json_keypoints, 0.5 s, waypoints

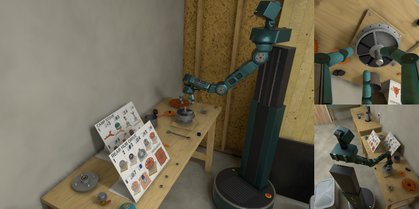R 348 -422 193, 5 -7 -100, 85 53 0, 66, tips 0 -41 152, 36 21 152, -36 21 152. Base. Camera 1463 963 996, -46 -78 -42, -86 52 -2
{"arm": {"points": [342.9, -414.5, 312.3, 311.8, -445.2, 192.5, 385.1, -399.5, 192.9], "thumb": [0.0, -41.4, 152.2], "index": [35.6, 20.6, 152.3], "middle": [-36.3, 21.0, 152.3]}, "base": [0.0, 0.0, 0.000]}

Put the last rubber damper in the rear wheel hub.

{"arm": {"points": [325.8, -357.4, 312.0, 318.9, -423.5, 203.2, 385.2, -368.7, 199.8], "thumb": [0.0, -41.6, 152.2], "index": [35.8, 21.0, 152.3], "middle": [-35.4, 20.7, 152.2]}, "base": [-0.1, 0.0, 0.000]}
